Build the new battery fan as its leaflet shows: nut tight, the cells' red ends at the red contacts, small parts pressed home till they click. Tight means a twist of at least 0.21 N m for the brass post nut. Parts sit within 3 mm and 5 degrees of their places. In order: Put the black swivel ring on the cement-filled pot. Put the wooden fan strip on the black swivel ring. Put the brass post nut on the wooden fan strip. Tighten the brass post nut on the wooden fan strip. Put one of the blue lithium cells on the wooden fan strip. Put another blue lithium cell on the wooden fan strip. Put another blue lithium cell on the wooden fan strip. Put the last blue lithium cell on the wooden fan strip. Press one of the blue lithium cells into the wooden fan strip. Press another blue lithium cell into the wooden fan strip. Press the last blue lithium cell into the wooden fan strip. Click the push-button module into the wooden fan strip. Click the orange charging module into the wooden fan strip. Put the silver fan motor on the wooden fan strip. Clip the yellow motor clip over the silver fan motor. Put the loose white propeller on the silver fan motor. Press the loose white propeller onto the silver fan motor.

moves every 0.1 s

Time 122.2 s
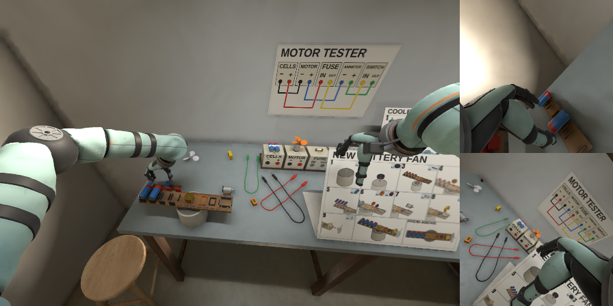C540 R572572323500600500508500600081t513490603i518589604m503590605e628554258 L431627364500600500600500491058t512496605i518426605m503426605e417547308

L499500499t500497500i500503500m500503500
L499503500t500492500i500508500m500508500
L500507500t500496500i500504500m500506500
L500510500500499500500t500494500i500503500m500502500
L499512500t500499500i500502500m500502500
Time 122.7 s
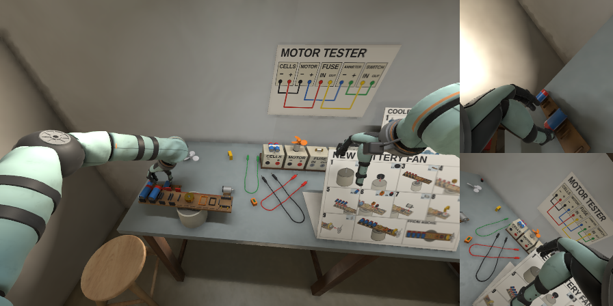C540 R572572323500600500508500600081t513490603i518589604m503590605e628554258 L431630365500600500600500491047t513491605i518431605m503432605e418549309

L499514500t500496500i500505500m500505500
L499516499t500496500i500505500m500505500
L500516499t500496500i500504500m500504500
L500512499t500499500i500501500m500501500
L500506499t501492499i500506499m500503499
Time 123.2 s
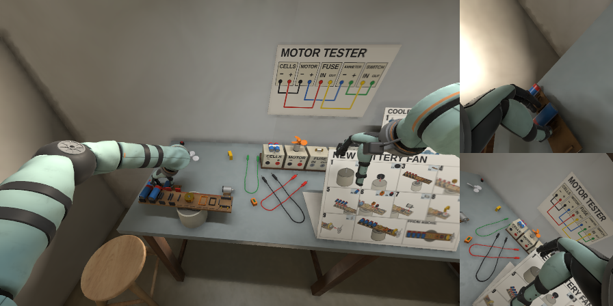C540 R572572323500600500508500600081t513490603i518589604m503590605e628554258 L431639365500600500600500492037t513486605i518436605m504437605e420556309

L499502499t500498500i500501500m500501500
Lt500494499i500504499m500502499
Lt500501500i500498500m500499500
hold
Lm500499501
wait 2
Rt500505501i500495501m500495500 L500499498t500495500i500504500m500505500
Lt500489500i500510500m500510500
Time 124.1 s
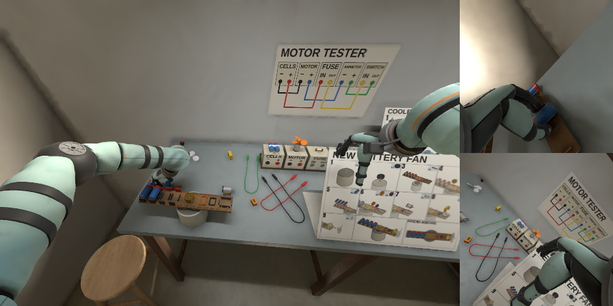C540 R572572323500600500508500600081t513490604i518588605m503589605e628554258 L431640365500600500600500492033t513483604i518438605m504437606e420556309

Rt500504501i500495501m500495500 L500500498t500489500i500511500m500501499
Rt500506500i500495500m500495500 L501500498500500500500t500490500i500511500m500500499
Rt500506500i500495500m500495500 Lt500499499i500499499m500503498
Ri500496500m500495500 Lt500497498i499501498m500505499
Rt500505500i500496500m500495500 Lt500492497i499507497m500509499
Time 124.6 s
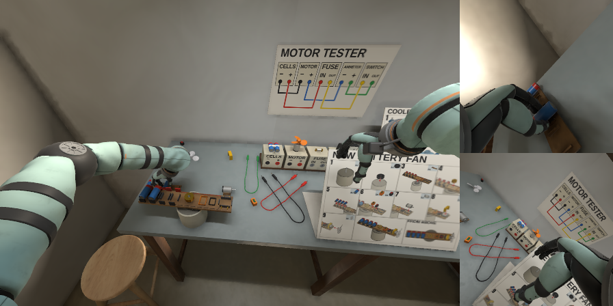C540 R572572323500600500508500600068t513499604i518579605m504581605e628554259 L431640365500600500600500492021t513476604i518444605m504440605e420556309

Rt500506500i500495500m500495500 Lt500490497
Rt500506500m500495500 L499497499i500508499m500506500
Rt500505500i500496500m500495500 L499493499t501488497i500508498m500504499
Rt500505500i500495500m500495500 L500484499t502487497
Rt500505500m500495500 L500476499t502486496i499509497m500504498
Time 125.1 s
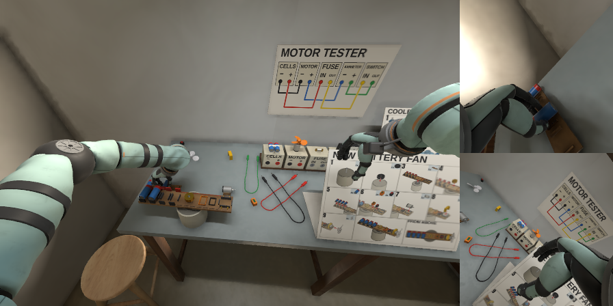C540 R572572323500600500508500600054t513507604i518573605m504573605e628554258 L431637365500600500600500492017t513475604i518446605m504445605e420554309

Rt500505500i500495500m500495500 L499468499t502485495m500505498
Rt500504500i500495500m500495500 L499462498
Rt500504500i500495500m500495500 L500459498t502483495i500511497
Rt500504500i500495500m500495500 L500459499
Rt500504500i500495500m500495500 L499459499t502482494i500513496m500506498
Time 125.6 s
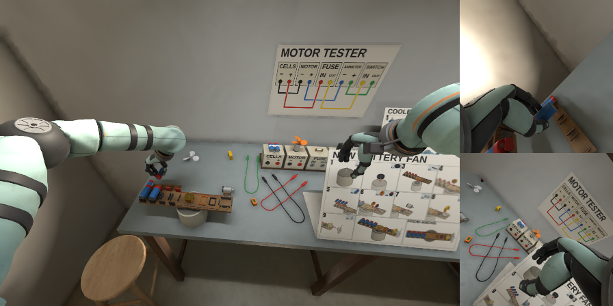C540 R572572323500600500508500600041t513513604i517566605m504566605e628554258 L431617365500600500600500492017t513474604i518446605m503445605e416541307

Rt500504500i500495500m500495500 L500462499499502500500
Rt500504500i500495500m500495500 L502469497500508500500
Rt500504500i500495500m500495500 L503477494500515500500
Rt500504500i500495500m500495500 L505487491500523500500
Rt500504500i500494500m500495500 L506494490500529500500
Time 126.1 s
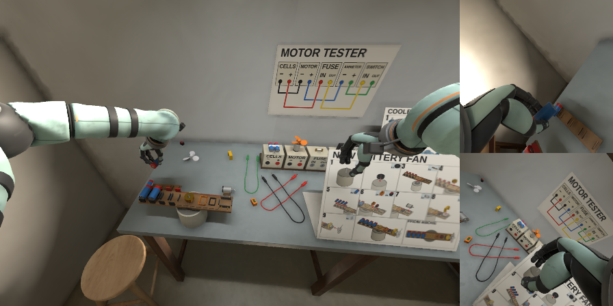C540 R572572323500600500508500600028t513518604i517558605m504559605e628554258 L433603363500600500595500469016t513474604i518446605m503445605e409532302

Rt500504500i500494500m500495500 L507497490499531500500
Rt500504500i500494500m500495500 L507498489500532500500
Rt500504500i500494500m500495500 L508498489500532500500
Rt500505500i500494500m500495500 L508498489500531500500
Rt500505500i500494500m500495500 L507498489500532499500
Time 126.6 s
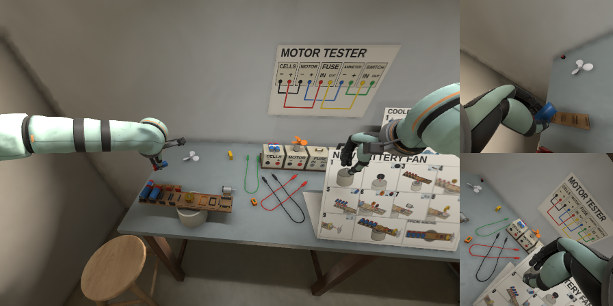C540 R572572323500600500508500600016t513523605i517550606m504552605e628554259 L437602358499600500565501424016t513474604i518446605m503445605e396534294

Rt500505500i500494500m500495500 L507498489500532499500
Rt500505500i500494500m500495500 L507498489500532499500
Rt499505500m500495500 L507498489499532499500t501482493m501507497
Rt499505500m500495500 L508498489499532499500
Rt500505500 L508498489500532499500
